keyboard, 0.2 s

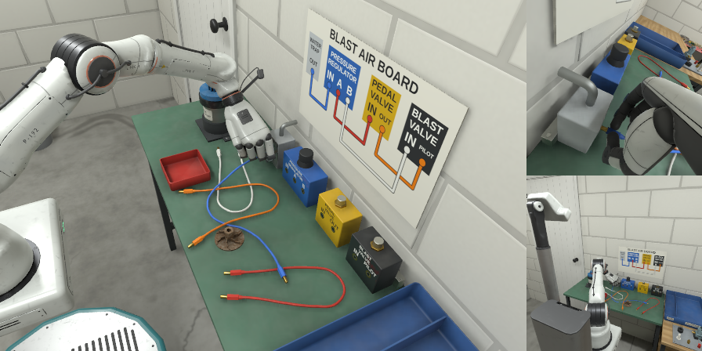R 13 758 919, 21 97 10, 43 0 -90, 0, tips 24 50 155, 27 76 157, 10 64 90, -14 61 80, -31 59 73. Base. Camera 796, 1 67 74, 100 -1 0

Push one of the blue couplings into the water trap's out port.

> d3 w2
